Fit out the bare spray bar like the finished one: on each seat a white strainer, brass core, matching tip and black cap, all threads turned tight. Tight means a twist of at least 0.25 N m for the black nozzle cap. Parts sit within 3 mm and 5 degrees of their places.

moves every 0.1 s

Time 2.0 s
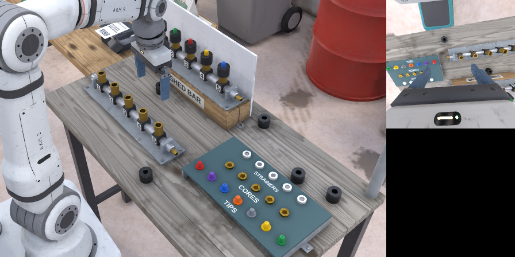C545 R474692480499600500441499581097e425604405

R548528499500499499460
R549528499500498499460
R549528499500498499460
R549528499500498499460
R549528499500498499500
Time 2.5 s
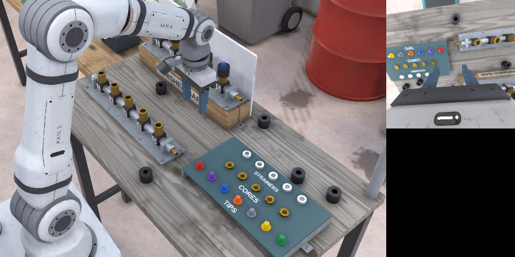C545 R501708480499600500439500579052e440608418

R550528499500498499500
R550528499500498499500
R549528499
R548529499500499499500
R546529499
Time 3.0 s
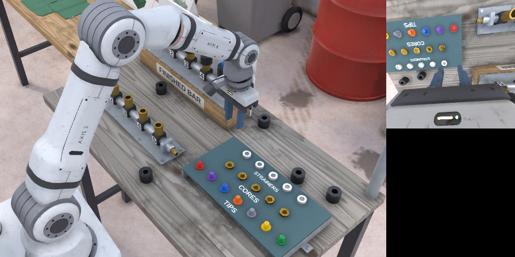C545 R527724479499600500437500578034e461618429

R536526500500499499500
R523522500
R511512500
hold
hold
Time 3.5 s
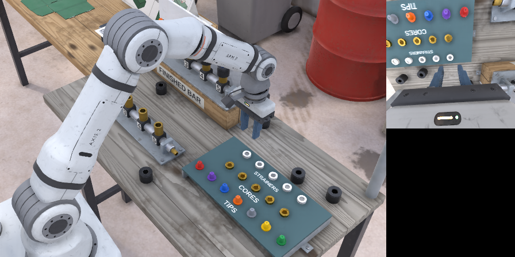C545 R536731479500600500436500577034e470625432

hold
R499510500
R499521499
R500530498
R500533498
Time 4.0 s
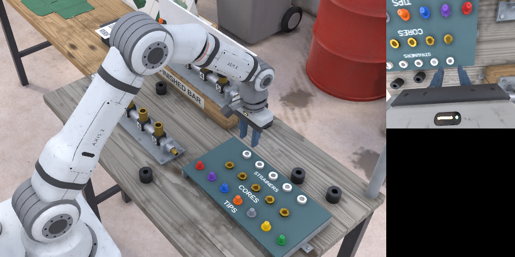C545 R536741478500600500436500577034e473628434

R499532498
R499527499
R500520499
R500514500
R500508500
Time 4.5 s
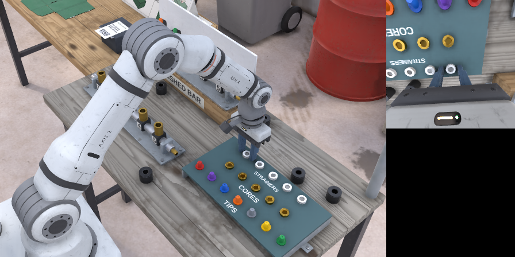C545 R535753478500600500436500577034e478633437

R500502500
hold
R500500500500500500466
hold
hold
hold
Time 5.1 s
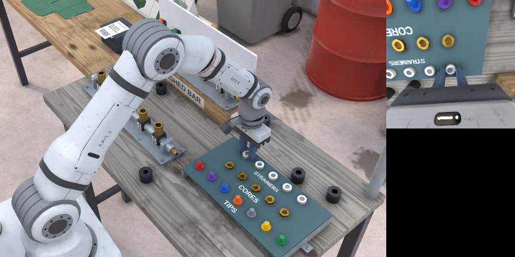C545 R535753478500600500436500577024e478633437

hold
hold
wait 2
R500489500
R499478500
R497472502
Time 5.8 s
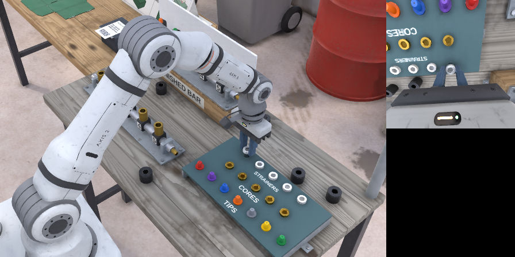C545 R535747478500600500436500577023e476631436

R492473505
R480478515
R466484524
R457490530
R455492532
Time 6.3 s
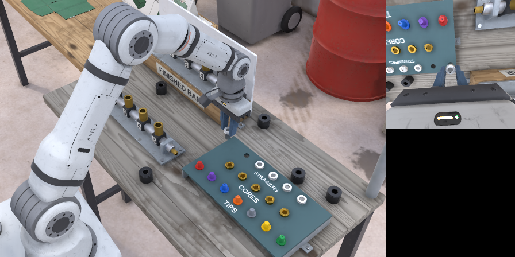C545 R519738489500600499436501577023e466625437

R455493532
R455493532
R454494532
R454494532
R455493532
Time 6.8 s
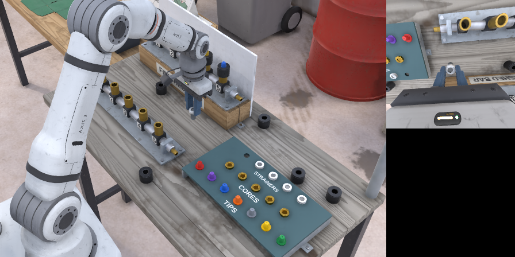C545 R494734507500600499436501577023e453622443

R455493532
R455493532
R455494532
R455494532
R455493533
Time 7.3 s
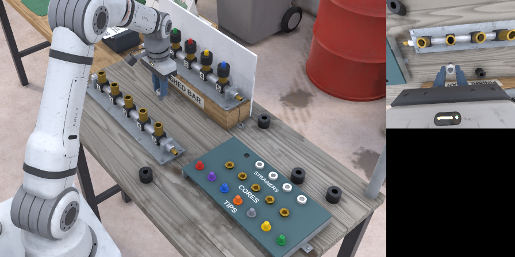C545 R470731524500600499436501577023e442622450

R454493532
R454493532
R455493532
R455494533
R455494533
